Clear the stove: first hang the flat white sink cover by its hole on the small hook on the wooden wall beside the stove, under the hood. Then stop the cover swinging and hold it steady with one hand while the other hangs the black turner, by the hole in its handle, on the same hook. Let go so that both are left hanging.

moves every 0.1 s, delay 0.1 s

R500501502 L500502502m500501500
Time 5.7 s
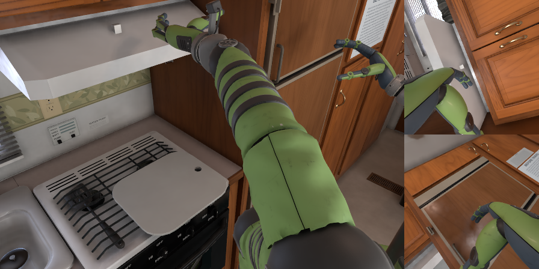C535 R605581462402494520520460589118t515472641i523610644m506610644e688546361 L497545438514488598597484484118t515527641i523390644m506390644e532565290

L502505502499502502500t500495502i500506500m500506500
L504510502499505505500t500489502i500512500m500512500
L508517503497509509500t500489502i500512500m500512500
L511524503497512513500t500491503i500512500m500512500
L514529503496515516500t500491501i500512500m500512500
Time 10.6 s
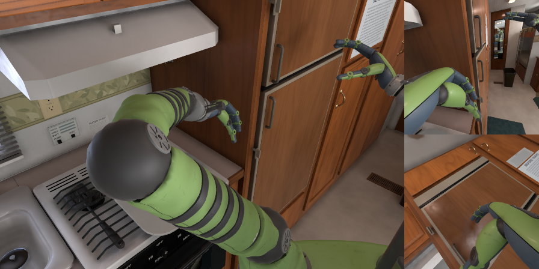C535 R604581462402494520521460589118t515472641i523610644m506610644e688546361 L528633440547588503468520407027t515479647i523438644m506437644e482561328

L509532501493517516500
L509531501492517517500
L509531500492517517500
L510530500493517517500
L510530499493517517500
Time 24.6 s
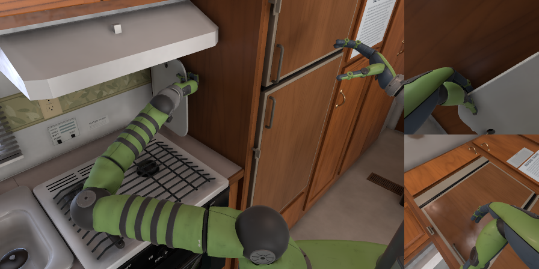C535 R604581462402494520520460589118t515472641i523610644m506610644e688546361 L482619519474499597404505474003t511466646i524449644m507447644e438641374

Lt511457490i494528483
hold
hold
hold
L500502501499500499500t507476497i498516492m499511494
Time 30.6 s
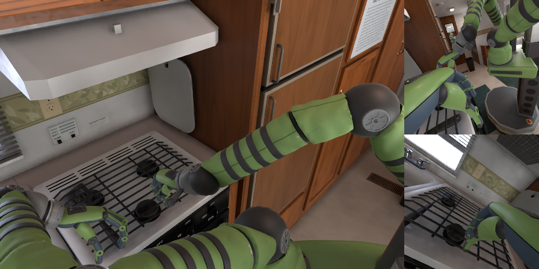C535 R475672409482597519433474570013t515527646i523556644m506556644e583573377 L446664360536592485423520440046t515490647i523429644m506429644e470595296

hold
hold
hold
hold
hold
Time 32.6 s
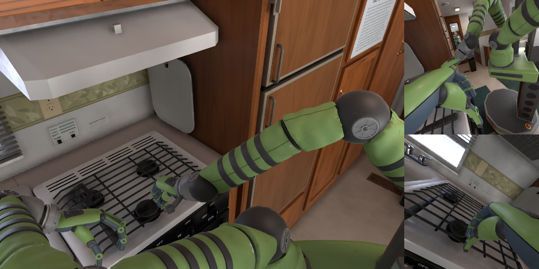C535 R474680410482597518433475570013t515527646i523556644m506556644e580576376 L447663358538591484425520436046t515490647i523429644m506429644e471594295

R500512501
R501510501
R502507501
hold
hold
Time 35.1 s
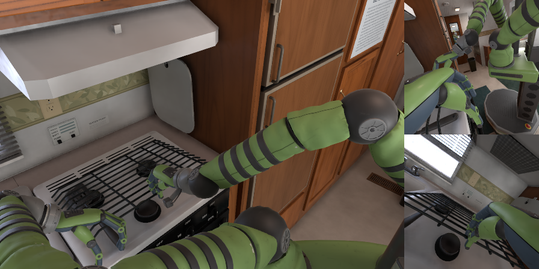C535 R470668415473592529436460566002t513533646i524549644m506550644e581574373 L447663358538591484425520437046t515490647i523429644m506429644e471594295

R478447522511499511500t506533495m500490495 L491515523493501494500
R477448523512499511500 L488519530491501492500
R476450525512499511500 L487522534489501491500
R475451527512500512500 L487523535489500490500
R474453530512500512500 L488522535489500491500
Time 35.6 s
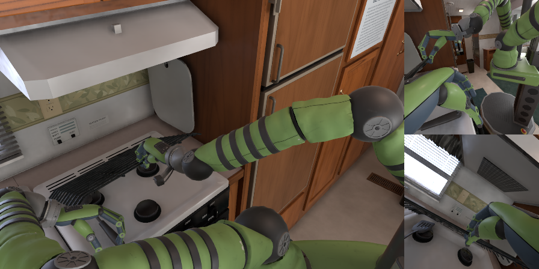C535 R460646424460582542444442559000t514539647i524549643m506548643e582572372 L443668366546586476427521435046t515490647i523429644m506429644e460600304

R472456532512500512500 L488521535490500492500
R471459534513499512500t504527493i494480490m499491495 L489519533492500493500
R470463534512499511500 L490517532493500494500
R474470530510499510500 L490515530494500495500
R480477524508500508500t507528494i503481491 L491514529494500495500
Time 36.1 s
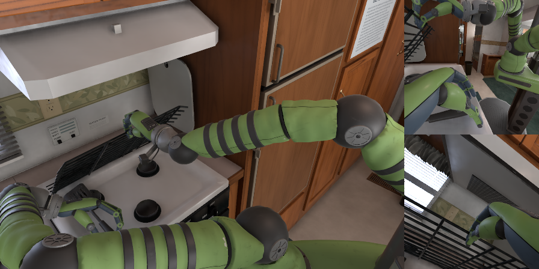C535 R447628437448566554454425547000t512539646i516548643m505548643e577579375 L438676379556575465429521432046t515490647i523429644m506429644e448611319

R489486516 L492512525495500496500
Rt506529494i502480490m500491496 L495510519496500497500
Rt504529494i498479490m500490496 L497506512
Rm500490495
hold
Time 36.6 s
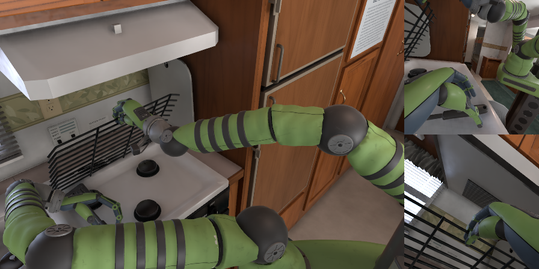C535 R442622444444559559459419542000t514539646i523548644m506547643e573585377 L435680388560570460431520431046t515490647i523429644m506429644e442619329

R502499501
hold
hold
Rt505531493m500490495 L503503501
L505507501
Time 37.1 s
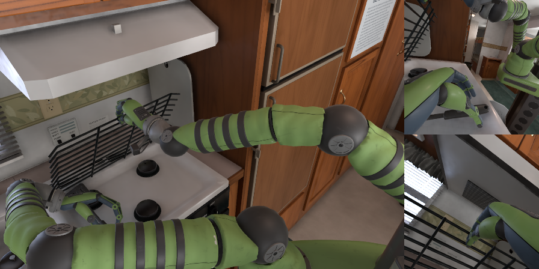C535 R442622443444558559459419542000t512538646i516548644m505547643e573585377 L435681388560570460431520431046t515490647i523429644m506429644e442620330

L506511501
L505513501
L505513501
Rt504531494i502479489 L504512502
L503510502
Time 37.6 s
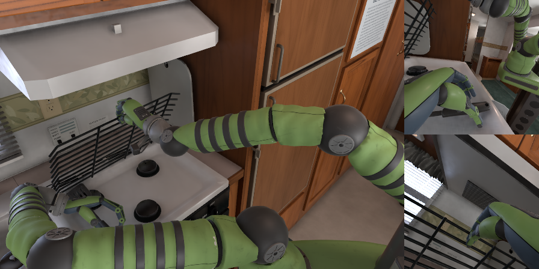C535 R442622443444558559459419542000t512538645i516548644m505547643e574585377 L437685388560570460431520431046t515490647i523429644m506429644e442622329

L502507502
Rt502530493i495481491m499489495
L501502501
hold
Lt500498500i500503500m500503500
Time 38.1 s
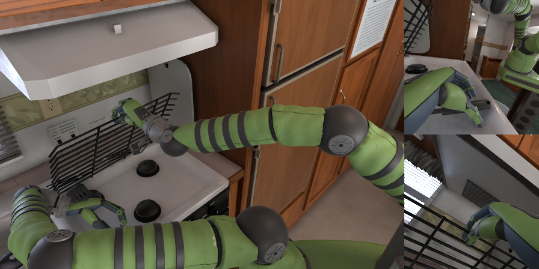C535 R442622444444559559460419543000t513540646i529546644m505546644e573585377 L437687388560570460431520431046t515490647i523429644m506429644e441623330

Lt500496500i500505500m500505500
Rt503530493m501490494 Lm500505500
Lt500496500i500505500m500505500
Lt500496500i500505500m500505500
Rt504530493i489481490 Lt500496500i500505500m500505500
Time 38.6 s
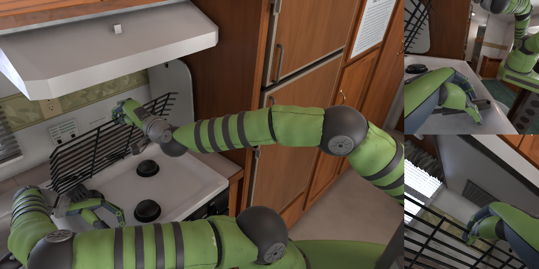C535 R442622443444559559460419543000t514540646i529546644m506546644e573585377 L437687388560570460431520431036t515486647i523435644m506435644e441623330

Lt500495500i500505500m500505500
Lt500495500i500505500m500505500
Lt500495500i500505500m500505500
Lt500501500i500499500m500505500
Rt505530493i489480489 Lt500499500i500502499m500501500
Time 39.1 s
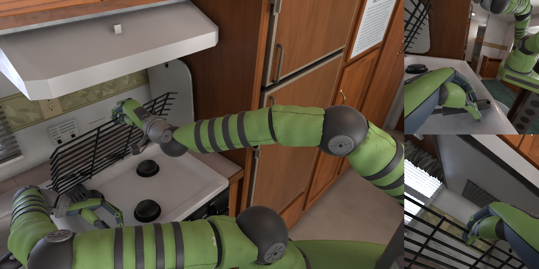C535 R442622443444559559460419543000t515540646i529545644m507546644e573585377 L437687388560570460431520431025t515481647i524440644m506442644e441623329

Lt500487501i499509497m500503498
Lt501474499i498516494m500506496
Lt502464498i497520492m499510495
L502499501
L504494499t501467497i496521491m499511495
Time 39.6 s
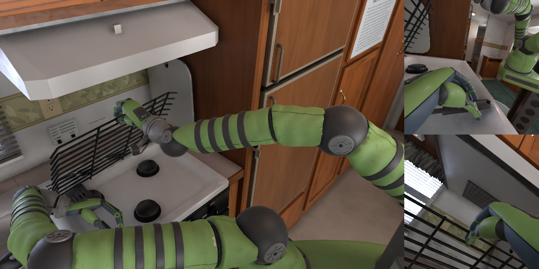C535 R441622443444559559459419542000t514541646i521547645m507547644e573585377 L437687388560569460431520431020t515477647i524441644m506443644e441623329

L507487495500499500500
L512475485500495500500m500513493e513473477
L517465475500491500500
L521457466500486500500
L522455461501482500500t505470497i496520492
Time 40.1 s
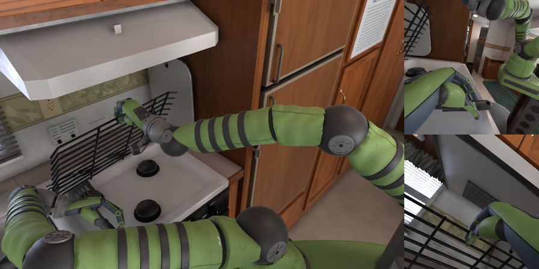C535 R442622443444558559459419542000t514541646i521548645m507547644e574585377 L441679383562569464435520427018t513475647i524442643m505441645e445616324

L517462461500478500500
L509471463500476500500
L501480467500475500500
R502501501 L496485469500475500500
R507506495498500499500 L495487471500476500500
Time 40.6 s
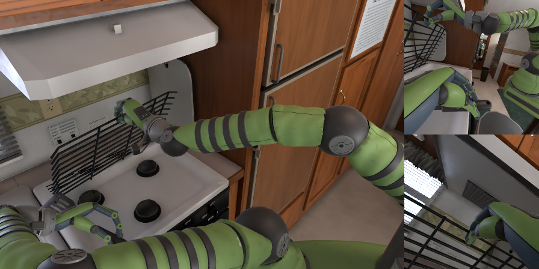C535 R442622443444558559459419542000t514541646i521548645m507547644e574585377 L446666369570570485460520411018t513475647i523442644m505442645e461600304

R513511488496500497500 L495487471500476500500e535483470
R522520479493500494500t505530493m499488494 L495488471500476500500e536484472
R528528472490500491500 L494488471500475500500e537484474
R530536469489499489500 L494489471500475500500
R530540469488499488500 L495488472500476500500
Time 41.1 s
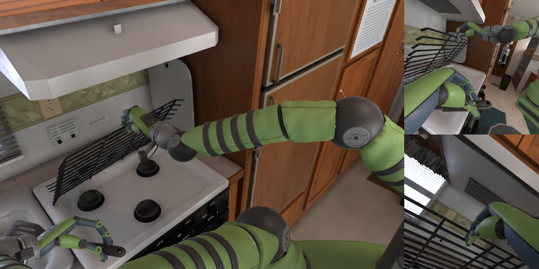C535 R449628436448566554455425548000t513541646i520547645m507547644e577579375 L443661358571570509493520402018t513475647i523442644m505442645e475593292

R529544470488500488500t505530492 L496490477500480500500
R527546472488500488500e507489488 L498493482500485500500
R525548475488500488500 L499496490500491500500
R524549477488500489500 Lt505470497m501515492
R523551479488500489500t505532493 L501499500500498501500
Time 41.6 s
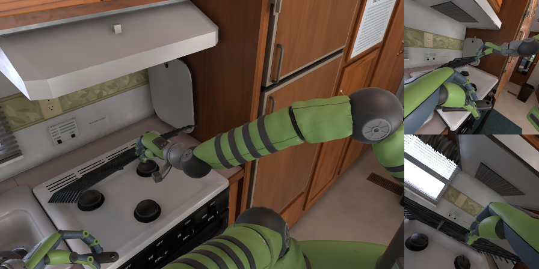C535 R460646424459581542444441558000t514539645i520547644m507545644e582573372 L442658351567569526516520403018t513475647i523442644m505442645e487588286

R521552479488500489500 L501499501
R521551480489500489500
R520549481489500490500
R517544484491500491500
R514538486492500492500t504532493
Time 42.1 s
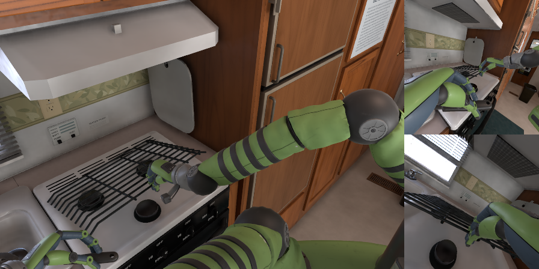C535 R469668415472591529437460566000t514539646i520547644m507546644e581574373 L441657351567570527517521404019t514475647i523442644m506442645e488588285

R511531489493499494500
R509526492494499495500
R508521494495500496500t504532492
R506517496496500497500
R505513497497500497500
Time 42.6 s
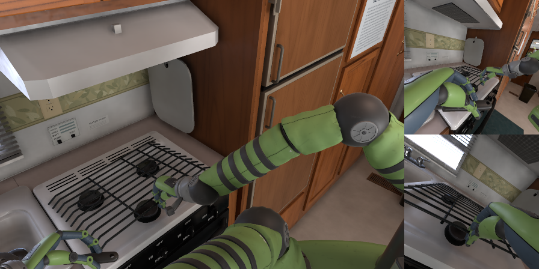C535 R473680411480596521434471569000t514539646i520547644m507546644e579577375 L442657351567570527517521404019t514475647i523442644m506442645e488588285

R504512499t503524495i498482491m499492495
R503508499t501508499i500494498m500497499
Rt500499500i501500500m500501500 Lt505470497i497519493
Ri501501500m500502500
Rt500499500i499501499
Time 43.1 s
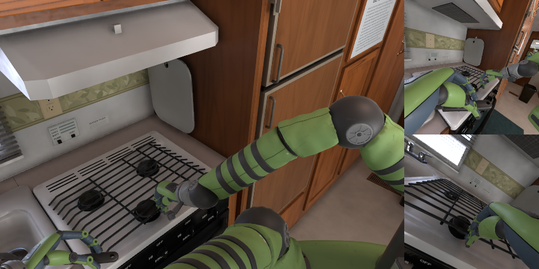C535 R474684410482596519433474570000t514537646i521549646m507547644e578579376 L442657351567570527517521404019t515475647i524442644m506442645e488588285

R501499501t500499501i499501499m500502500
Rt500495501i499504499m500506499
Rt501490501i501507498m500509498
Rt501490500i502507498m499509498
Rt501494500i503506498m499508498
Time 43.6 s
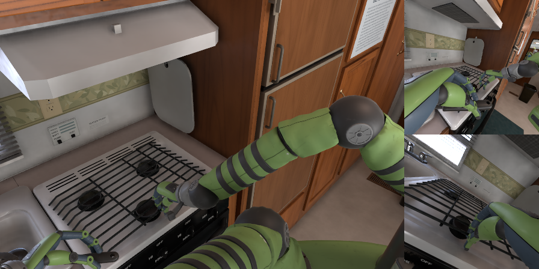C535 R474684410482596519433474569011t514529647i520556644m507554644e578579376 L442657350567570527517521404018t516475647i524442644m506442645e488588285

R501498502t500497500
R501492501t500498500i502501499
R501484502i502499500
R502473504i501497500m500499499
R503466509501501501500t500501499
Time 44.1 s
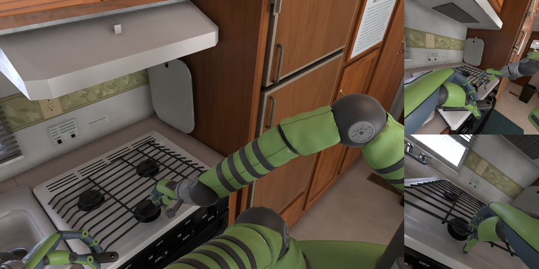C535 R474682410482596519433474569022t515524647i524562643m506562644e578578376 L441657351567569527517521404018t516475647i524442644m506442645e488588285

R506465520504503504500t500501500i499496501m500496500
R509468534508506507500i499497501m500497501
R511471545510507509500e507489492
R512474548511508509500
R510479542510507508500
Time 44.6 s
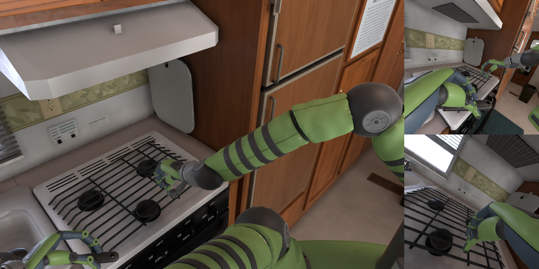C535 R476668421476593528440463571016t515525647i523556644m506557643e584572376 L442657351567569527517521404018t516475647i524442644m506442645e488588285

R508484532508505506500
R505491520505503504500
hold
Lm500515491
R501500502
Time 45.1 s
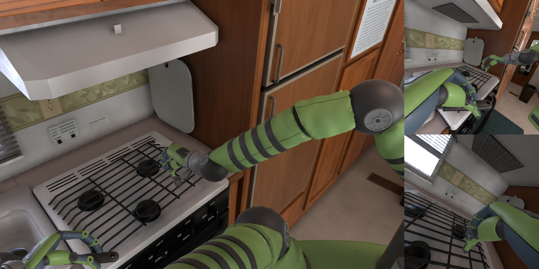C535 R478662432472588537447453570016t515525647i523556644m506557643e585571376 L442657351567570527517521404018t516475647i524442644m506442645e488588285

hold
hold
Rt505503500i500506502m500501501
Rt535519496i503531504m501515505
Rt558544480i504571494m501556509
Rt555565460i503587476m499596490
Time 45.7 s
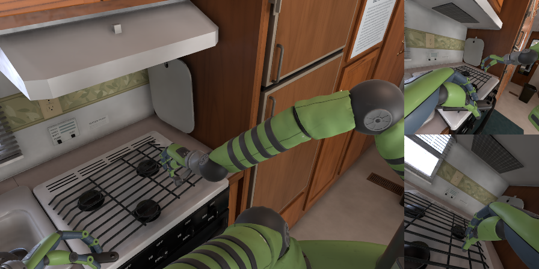C535 R478662432472588538447453570018t525530647i524566647m506560645e585571376 L442657351567570527517521404019t516475647i525442644m507442645e488588285

Rt522572447i501571466m498593473
Rt496553457i499534476m497560467
Rt485530476i500513487
Rt487512492i500506494m499509491
Rt491505497i500504496m500503497
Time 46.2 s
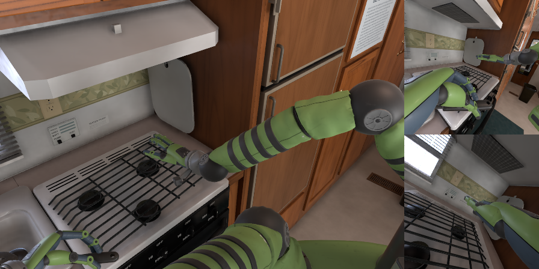C535 R478662432472588538447453570033t571617587i527658616m504671622e585571376 L442657351567570527517521404019t516475647i525442644m507442645e488588285

R501501508500501500500 L499500508498500500500
R500500520501502501500 L494499520494501498500
R499500537502504501500 L488499537489501497500
R498499553503506502500 L482498554484502496500
R498498565504508502500 L479498565481502495500e459485554
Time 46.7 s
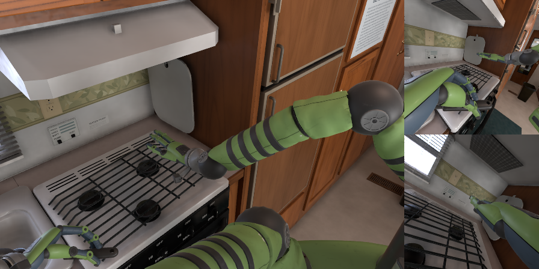C535 R478662437472588539448452571031t562622584i527662613m504674619e584572378 L440657355568569523517515403019t516475647i525442644m507442645e484586289

R499498571505508502500 L479498571480502495500e457487560
R499498572505508502500 L480497573480501495500
R500498572505508503500 L482497574482500496500
R501499573506508503500 L485497574483500497500
R501499573506508504500 L487498575485499497500
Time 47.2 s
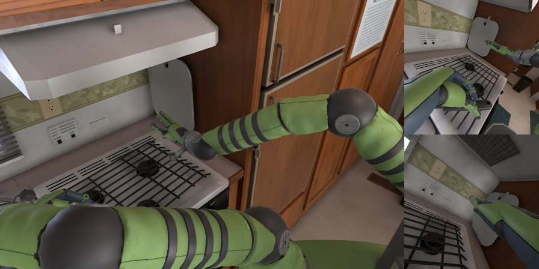C535 R476661464475585547458447573031t562622584i527662613m504674619e580582388 L431656381574567503515488402019t516475647i525442644m507442645e467582312

R501499573507508504500 L489499574487498498500
R503499573507507505500 L491499574488497498500e474511551
R505499567506506504500 L493499574490497498500e476513550
R509499559505505504500 L495499574492496499500e479514548
R513500548 L497499574494496499500e481516546
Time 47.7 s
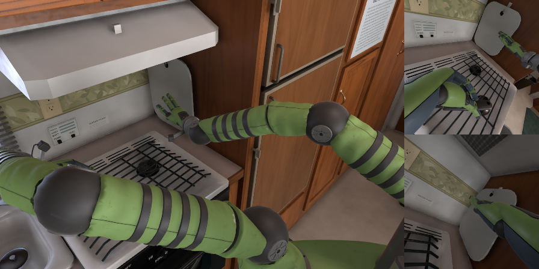C535 R477660494476579556468439572031t562622584i527662613m504674619e577597400 L426655410578563492515469406018t516475647i525442644m507442645e455586334

R516500537 L499499573495495499500e484517544
R517500528 L500498573497494499500e486517544
R516501520 L502497573498493499500e489516543
R514501515 L503495572499493499500e492516541
R511501511 L506494572501492499500m499516491e494514539
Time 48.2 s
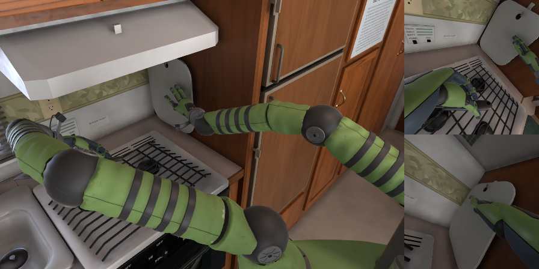C535 R482660509476577559471436571031t562622584i527662613m505674619e578602407 L425655439580560493521462410018t516475647i525442644m507442645e448593353

R508501508 L507493571502492499500e496514537
L509492571504491499500e498512535
Rm495501499 L510491570505490499500e499510533
Rm494501499 L512489570506490498500e502509530
Rm493501498 L513487568508489498500e501508526
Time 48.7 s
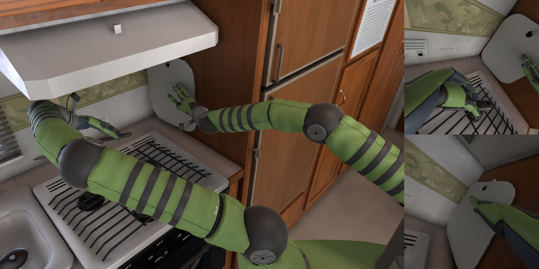C535 R484660511476577560470436571031t562622584i527662612m508673620e580601408 L427651469581558504530464412018t516475647i525442644m506442645e446599369

Rm493501498 L515484567510488497500e502506522
Rm493501498 L517480565512487497500e502503517
Rm493501499 L519477563513487496500e503502514
Rm494500500 L521474560514487496500e503500510
Rm494500500 L523471558516486496500e501500506
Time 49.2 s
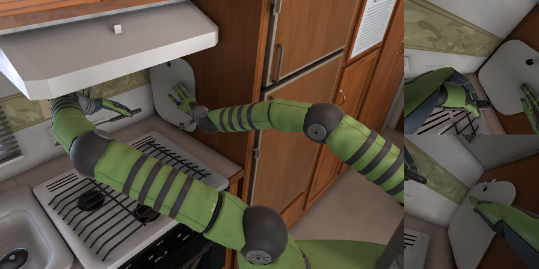C535 R485660512476577559470436571031t562622584i527662612m505674618e580601409 L433644496582552524542474413018t516475647i525442644m506442645e447602380

L524466555517486496500e501499503
L526461551519486495500e500499500
Rm494501499 L525459544518487496500
L523460535517489496500
L520463527514490497500
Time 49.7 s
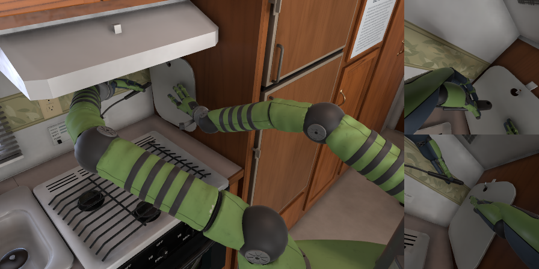C535 R485660512476577559470436571031t562622584i527662613m504674619e580601408 L442630519578538550557491418018t516475647i525442644m506442645e448602383

L518465523513491498500
L516469519510493498500
L514476515508495499500
L510484511506496499500
L506492506
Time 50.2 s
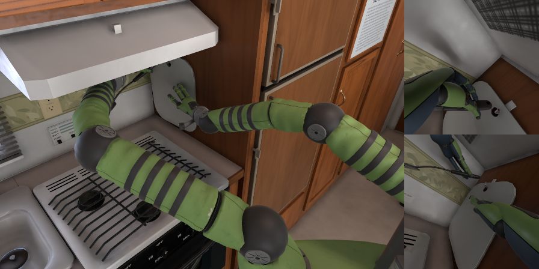C535 R485660511476577559470436571031t562622584i527662612m504674619e580601408 L448615529572525564566503425018t516475647i525442644m506442645e448602383

hold
Rm495501499
hold
hold
Rm495501498 L503500502
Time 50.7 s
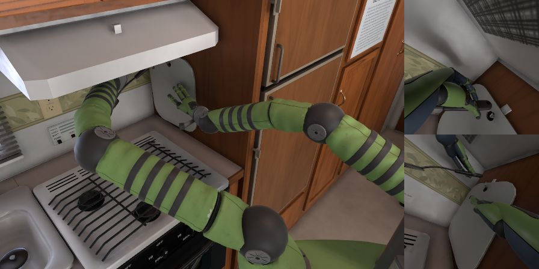C535 R485660511476577559470436571031t562622584i527662612m504674619e580601408 L450613531571523567568505426018t516475647i525442644m506442645e448602383

Rm495502497 L505500502501501500500
L507501503502501500500
Rm495501498 L508502503503501500500i495518493m500516490
Rm495501499 L509501503503501500500
L509501503503501500500
